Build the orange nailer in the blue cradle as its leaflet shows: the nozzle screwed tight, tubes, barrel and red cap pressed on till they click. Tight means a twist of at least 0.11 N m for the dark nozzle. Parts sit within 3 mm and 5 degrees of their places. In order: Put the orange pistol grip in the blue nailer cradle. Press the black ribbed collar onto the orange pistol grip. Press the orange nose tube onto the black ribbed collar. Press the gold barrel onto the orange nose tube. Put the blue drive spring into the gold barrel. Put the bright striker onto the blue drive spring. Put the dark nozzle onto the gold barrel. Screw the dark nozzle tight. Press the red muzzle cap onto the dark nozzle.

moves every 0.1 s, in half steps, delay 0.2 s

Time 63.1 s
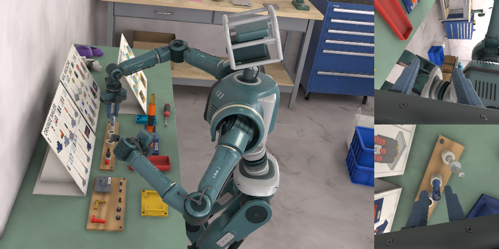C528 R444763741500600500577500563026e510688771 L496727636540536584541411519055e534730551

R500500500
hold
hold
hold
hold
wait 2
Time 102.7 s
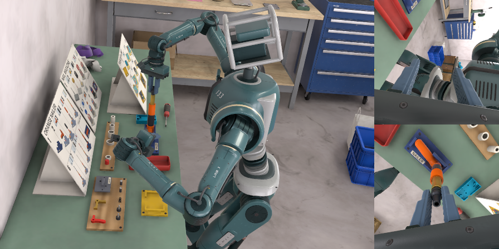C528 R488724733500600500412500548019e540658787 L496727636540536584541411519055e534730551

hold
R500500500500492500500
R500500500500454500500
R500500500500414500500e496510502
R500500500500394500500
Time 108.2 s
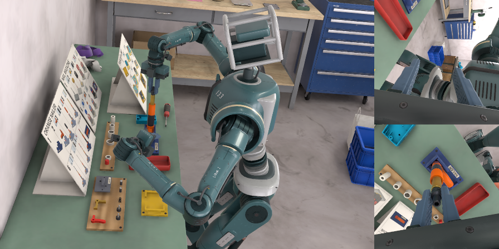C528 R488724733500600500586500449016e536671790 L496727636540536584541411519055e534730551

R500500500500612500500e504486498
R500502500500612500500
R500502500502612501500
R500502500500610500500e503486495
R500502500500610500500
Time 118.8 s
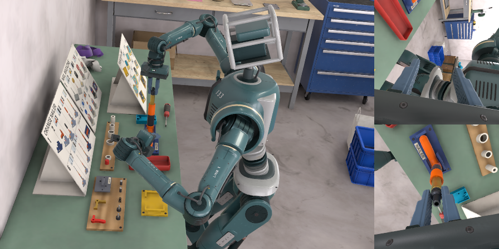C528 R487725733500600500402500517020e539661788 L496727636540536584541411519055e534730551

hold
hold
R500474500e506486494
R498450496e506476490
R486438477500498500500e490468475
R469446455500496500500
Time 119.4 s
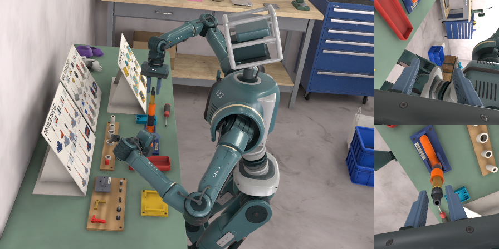C528 R487721733500600500402500517029e540659787 L496727636540536584541411519055e534730551

R457488436500494500500
R452532426500494500500
R451560427500494500500
R453572431500494500500
R457578433500494500500
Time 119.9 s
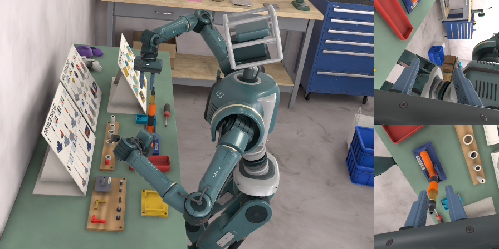C528 R478718719500600500401500513029e525655773 L496727636540536584541411519055e534730551

R458578432499494502500
R455578432499492502500
R455578432499492502500
R457578433499494502500
R457578433499494502500
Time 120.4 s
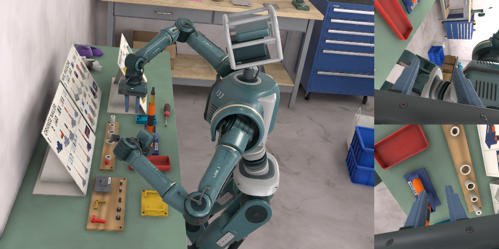C528 R466738700501600500400501507029e508664755 L496727636540536584541411519055e534730551

R457578433501494503500
R455578432501494503500
R456576435499494502500
R460572440499494502500
R471562459
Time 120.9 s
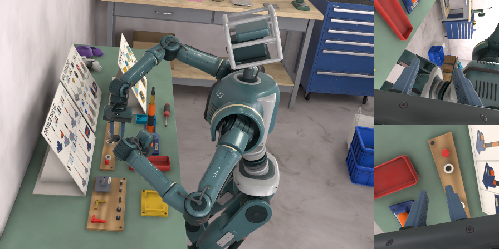C528 R454758682500600500400500501029e498680734 L496727636540536584541411519055e534730551

R483550478501498503500
R491528492
hold
R500502500500500500500
hold
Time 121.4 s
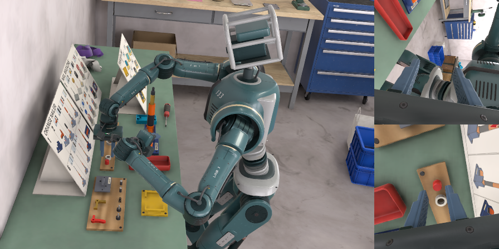C528 R448771674499600500400499498029e497689725 L496727636540536584541411519055e534730551

R500500500
R500502500
R499516502
R498534503
R499540502
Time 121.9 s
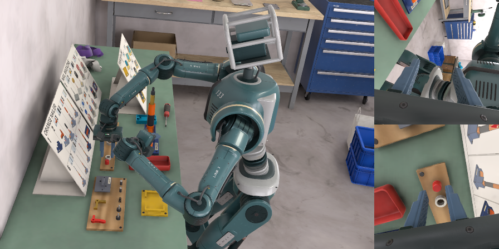C528 R448772674500600500400500498029e497690724 L496727636540536584541411519055e534730551

R500536500
R502520501
hold
hold
R497500501500500500471
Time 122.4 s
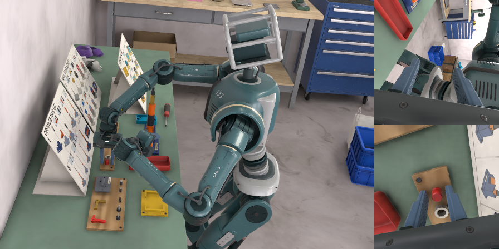C528 R449779674500600501400500498029e497695723 L496727636540536584541411519055e534730551

hold
R501500498
hold
hold
hold
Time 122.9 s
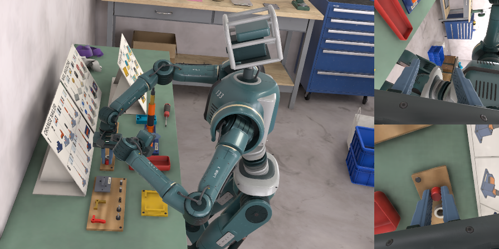C528 R448779674500600501400500498016e497695723 L496727636540536584541411519055e534730551

R501478503
R503454507
R510432518
R521422531
R531420545e513428562
R537426554e522428570
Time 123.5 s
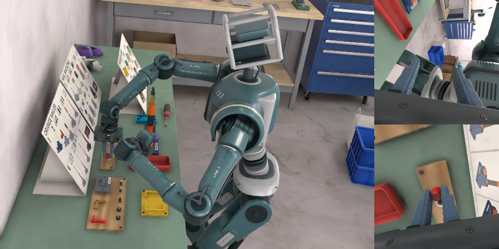C528 R450768677499600501400499498016e497684730 L496727636540536584541411519055e534730551

R539428559
R539428559
R540428560
R539428559
R539428559
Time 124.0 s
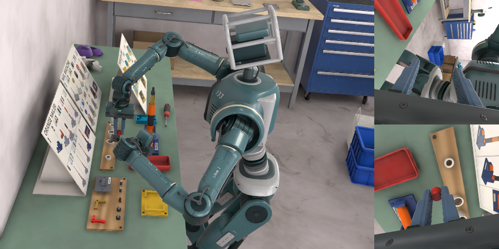C528 R460748692499600500400499498016e505667749 L496727636540536584541411519055e534730551

R539428559
R539426559
R539426559
R539428559
R540428560
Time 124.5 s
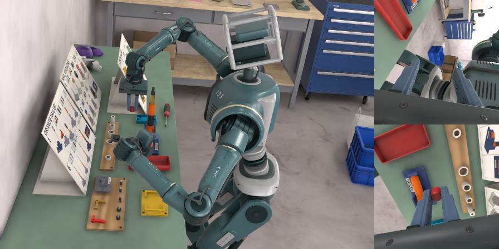C528 R470728707499600500400499498016e518657766 L496727636540536584541411519055e534730551

R539428562
R539434562
R543454567e562496548
R545478568
R534504552
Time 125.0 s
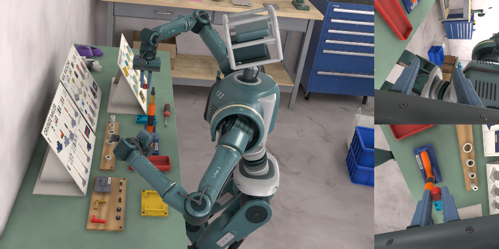C528 R481709724499600500400499498016e535654780 L496727636540536584541411519055e534730551

R519520530
R506518513
hold
hold
hold
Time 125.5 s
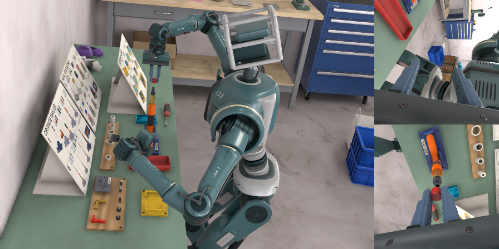C528 R488711734500600500400500498016e541657787 L496727636540536584541411519055e534730551

R498514499
R498528499
R500530500
R500524500
R500522500
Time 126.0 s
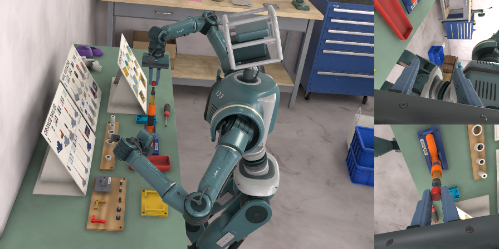C528 R487715733500600500400500498016e540659787 L496727636540536584541411519055e534730551

R500524500
R500526500
R500522500
R502516501
R502514501498500499500
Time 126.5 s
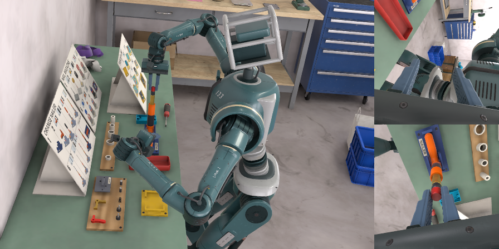C528 R487720734499600500400499498016e539661788 L496727636540536584541411519055e534730551

hold
hold
R500502500
R500492500
hold
R501492498
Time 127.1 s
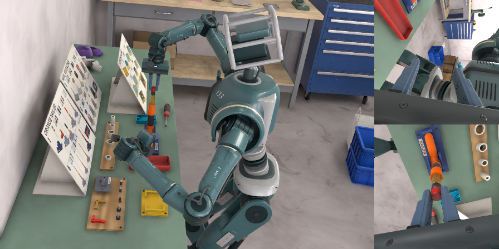C528 R487720734500600500400500498016e539661788 L496727636540536584541411519055e534730551

hold
hold
R499502502
R499508502500502500511
hold
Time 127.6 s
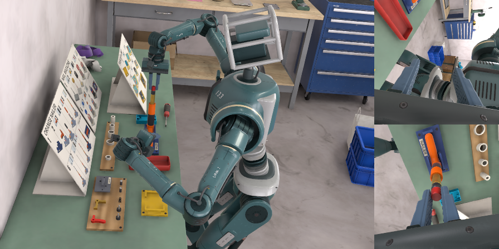C528 R488720734500600500400500498016e539661788 L496727636540536584541411519055e534730551

hold
hold
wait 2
R500482500500500500513
R502462501e509482496
R508442510e519480500
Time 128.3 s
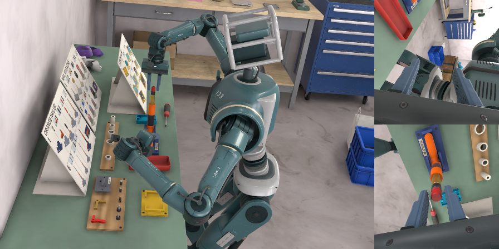C528 R487720734500600500400500499027e540661788 L496727636540536584541411519055e534730551

R516434524e531488510
R527444540e542500519
R534458547
R530472542
R522480530
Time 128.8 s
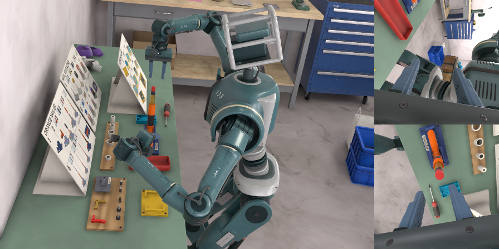C528 R492705740500600500400500499040e549659791 L496727636540536584541411519055e534730551

R511490516
hold
hold
hold
hold
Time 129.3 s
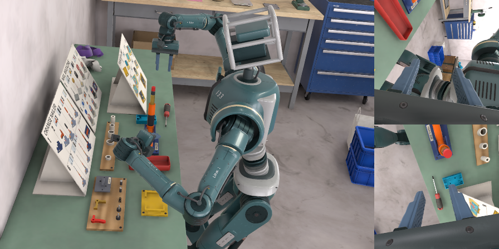C528 R496702746500600500400500499040e552661793 L496727636540536584541411519055e534730551

hold
hold
hold
hold
hold
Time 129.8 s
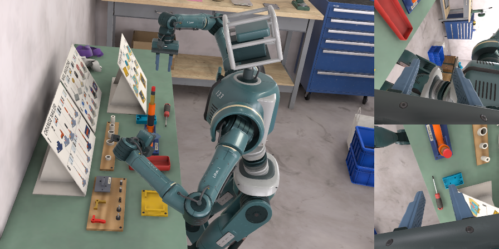C528 R496702746500600500400500499040e552661793 L496727636540536584541411519055e534730551

hold
hold
hold
hold
hold
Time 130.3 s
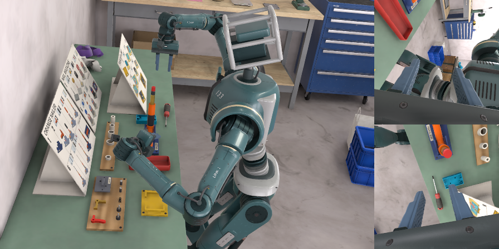C528 R496702746500600500400500499040e552661793 L496727636540536584541411519055e534730551

done
